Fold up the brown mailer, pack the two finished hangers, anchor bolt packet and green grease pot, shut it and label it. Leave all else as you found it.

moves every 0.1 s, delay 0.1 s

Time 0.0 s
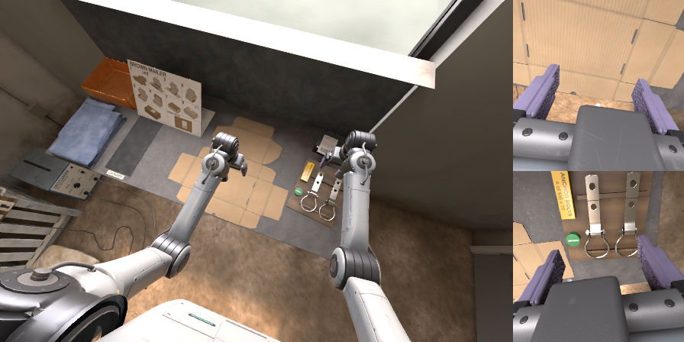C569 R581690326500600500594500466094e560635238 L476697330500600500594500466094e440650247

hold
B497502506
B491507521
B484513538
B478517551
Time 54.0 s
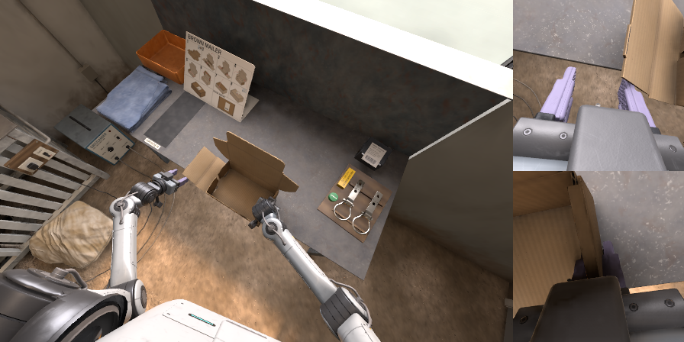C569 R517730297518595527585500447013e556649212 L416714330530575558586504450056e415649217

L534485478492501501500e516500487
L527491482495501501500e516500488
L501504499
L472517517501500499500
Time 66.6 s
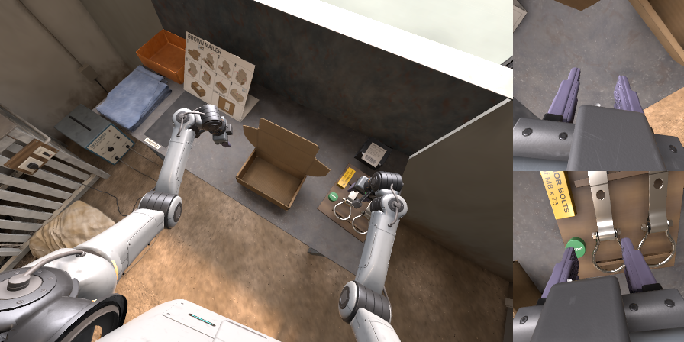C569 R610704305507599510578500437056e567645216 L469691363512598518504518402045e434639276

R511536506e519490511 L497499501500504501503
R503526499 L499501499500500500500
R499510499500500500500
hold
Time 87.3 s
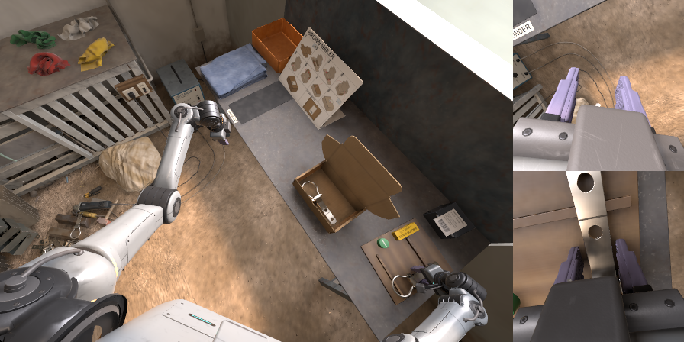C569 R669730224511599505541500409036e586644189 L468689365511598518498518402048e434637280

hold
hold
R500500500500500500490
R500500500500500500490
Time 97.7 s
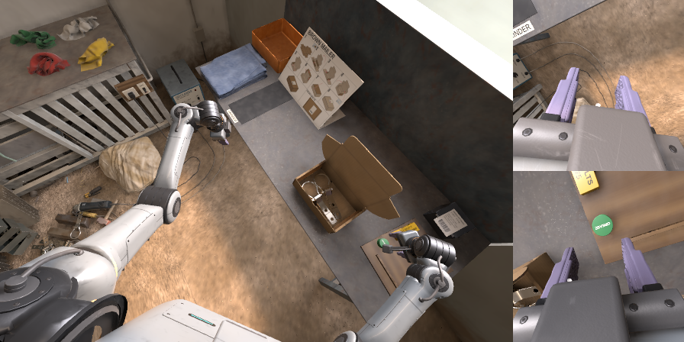C569 R637700256522597510525505403057e559651187 L468689365511598518498518402048e434637280

R551502522500493494497
R550504522500493495500
R546509521500493495500
R541517518500494495500
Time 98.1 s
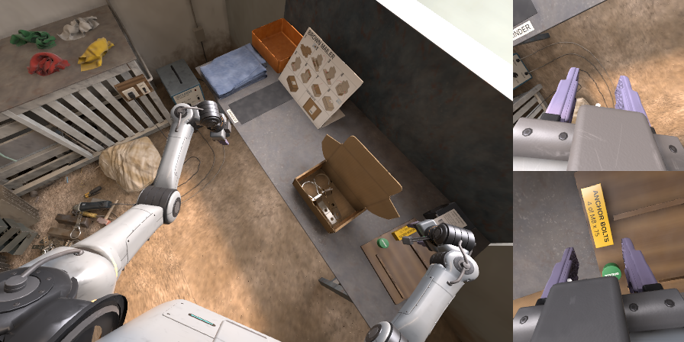C569 R659702265528595513536502407054e580646194 L468690365511598518498518402048e434637280

R526531510500497497500
R510539504
R500529500500500499500
hold
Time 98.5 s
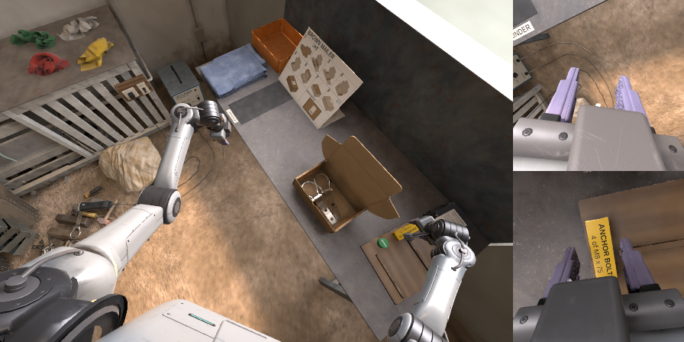C569 R669716269530594513540500408054e591640200 L468689365511598518498518402048e434637280

hold
hold
R502514502501499500500
R504528504
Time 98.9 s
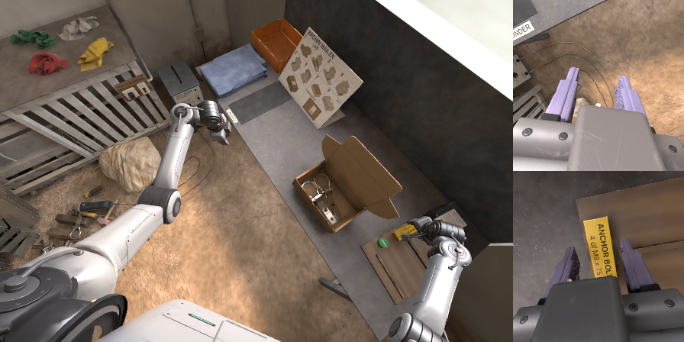C569 R669717269531594514540500408054e592640200 L468690365511598518498518402048e434637280

R503528502
R501521501
R500512499
hold
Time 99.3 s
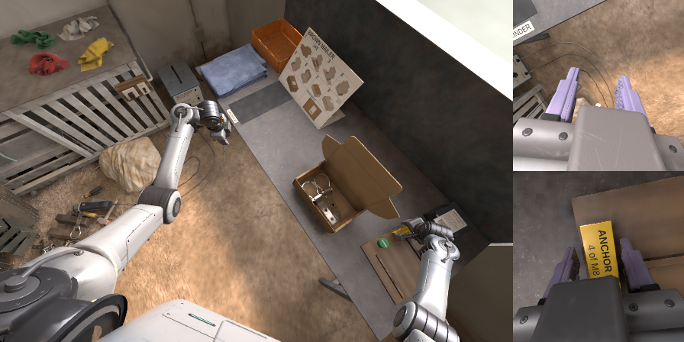C569 R670728270531594514541500409054e594637206 L468689365511598518498518402048e434637280

hold
R499500500500500500473
hold
hold
hold
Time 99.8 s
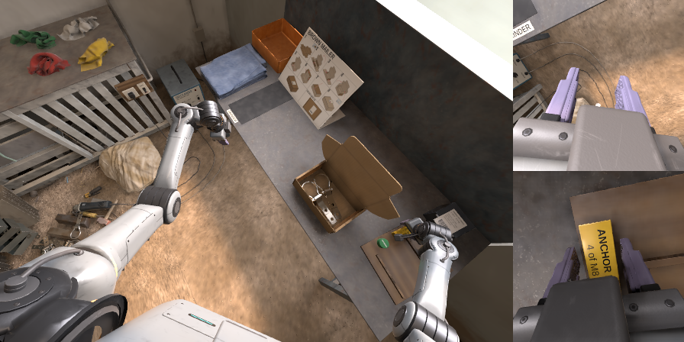C569 R670728270531594514541500409050e594637206 L468689365511598518498518402048e434637280

hold
hold
R500500500500500500490
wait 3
R500483501
R500466501
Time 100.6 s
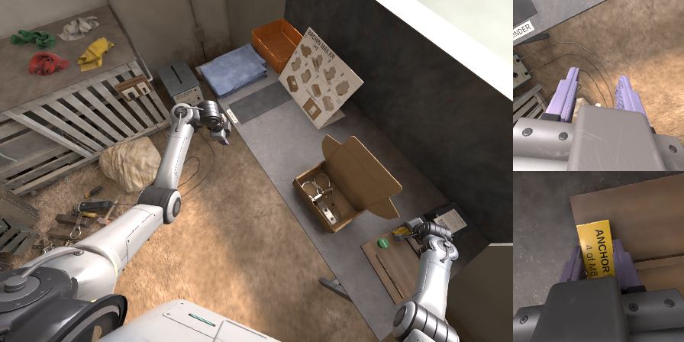C569 R670728270531594514541500409035e594637206 L468689365511598518498518402048e434637280

R497455498
R491454495
R476467487500499500500
R461482480500498501500
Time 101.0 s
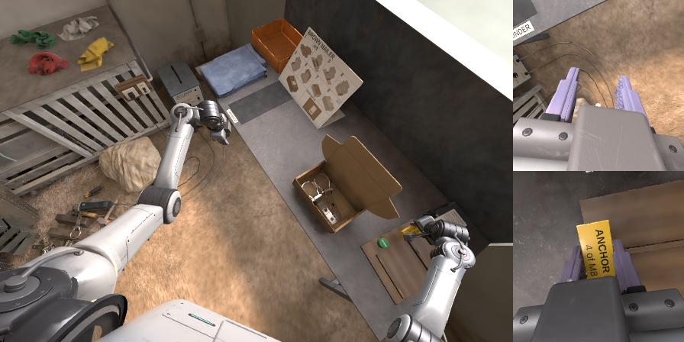C569 R668711269532594515541500409035e590641198 L468689365511598518498518402048e434637280

R453492476500498501500
R454495476500498500500
R454495477500497500500
R453496476500497501500e465506467
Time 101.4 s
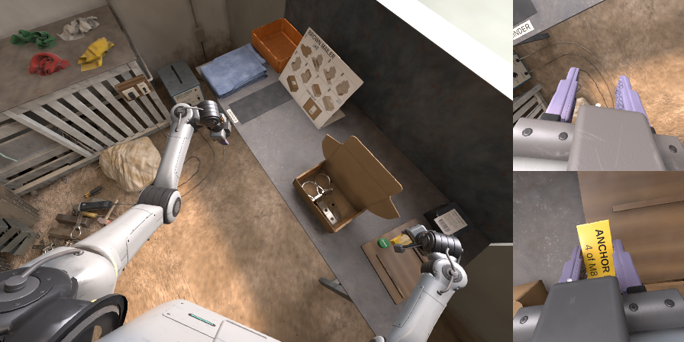C569 R649705260531594516544501410035e574648184 L468689365511598518498518402048e434637280

R452496477500498501500
R452496480500498500500
R451496492500497500500
R452497506
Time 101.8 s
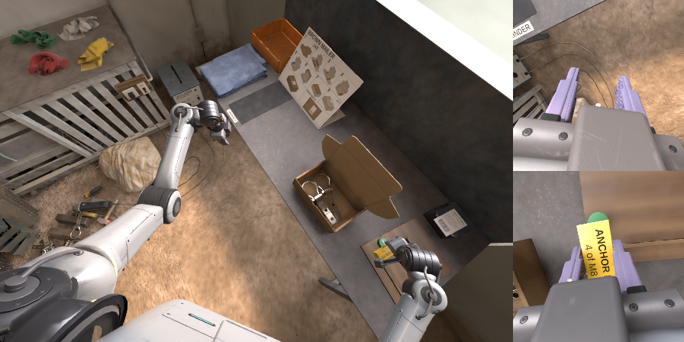C569 R629703250530594517547501412035e560649169 L468689365511598518498518402048e434637280

R460497525500498501500
R469498538
R473499545500498500500
R474499546
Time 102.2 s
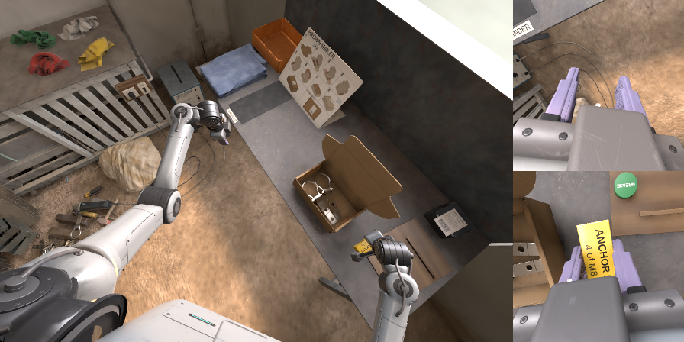C569 R611702259529594518550501413035e563648165 L468689365511598518498518402048e434637280

R474499546500499500500
R474499546500499500500
R474499546
R474498546500498500500
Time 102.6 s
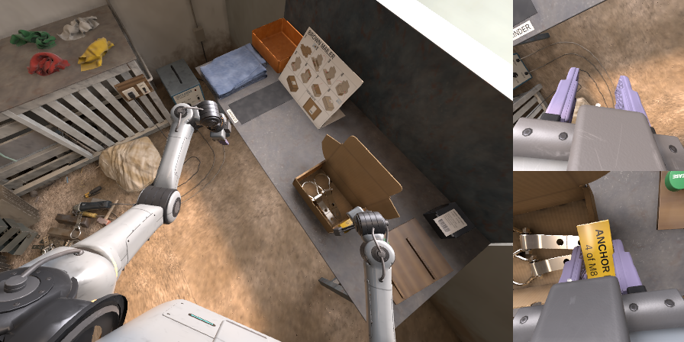C569 R599702280529594518551501414035e573648180 L468689365511598518498518402048e434637280

R474498546
R476499543500499500500
R485499526
R495499508
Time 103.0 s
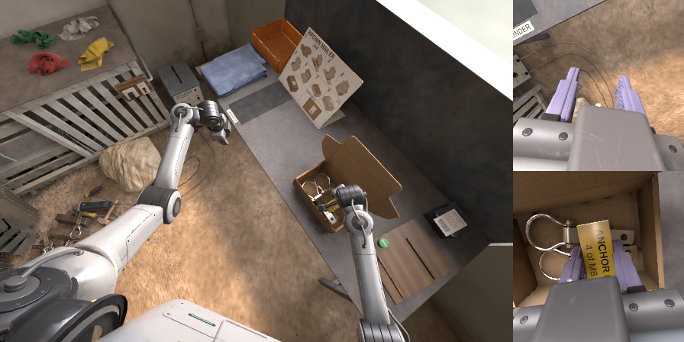C569 R588701300530594518553500415035e575647199 L468689365511598518498518402048e434637280

hold
hold
R500521500
R500544500
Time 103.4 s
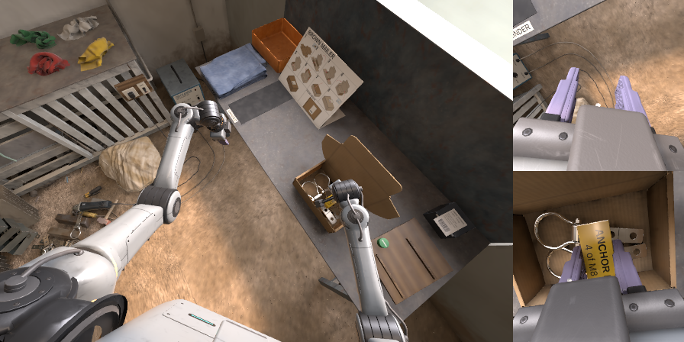C569 R587701302529594518553500415035e575647201 L468689365511598518498518402048e434637280

R500550499
R500545500e501498509
R500532500e501498508
R501518500500500500510
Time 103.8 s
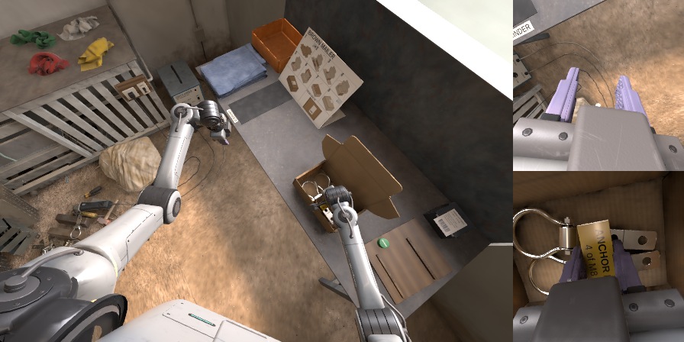C569 R587721302530594518553500415035e575646204 L468689365511598518498518402048e434637280

R500508499
hold
R500500500
hold
